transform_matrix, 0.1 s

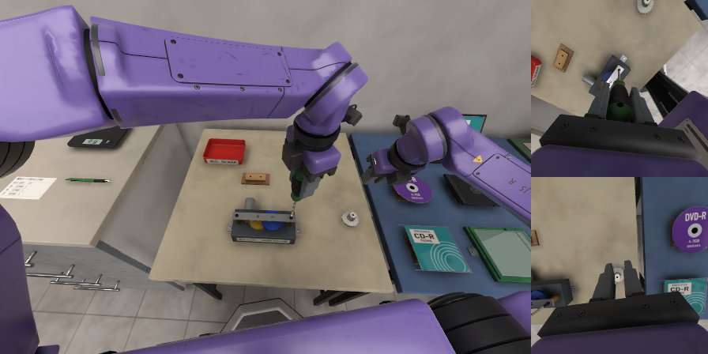R 404 -340 155, 30 -3 -95, -11 -99 0, 20. L 355 -121 240, 1 1 -100, -97 -25 -1, 35. Base. Head -8 52. Camera 124 -11 575, 61 -9 -79, -15 -99 0
right matrix: 0.948 -0.108 0.300 0.404 -0.103 -0.994 -0.032 -0.340 0.302 0.000 -0.953 0.155; gripper: 0.020
left matrix: 0.248 -0.969 0.005 0.355 -0.969 -0.248 0.007 -0.121 -0.006 -0.007 -1.000 0.240; gripper: 0.035
base: 0.000 0.000 0.000
head: -0.146 0.908

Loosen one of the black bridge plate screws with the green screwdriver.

right matrix: 0.948 -0.108 0.300 0.404 -0.103 -0.994 -0.032 -0.340 0.302 -0.001 -0.953 0.155
left matrix: 0.781 -0.625 -0.001 0.358 -0.625 -0.781 0.009 -0.120 -0.006 -0.007 -1.000 0.237; gripper: 0.025
base: 0.000 0.000 -0.001
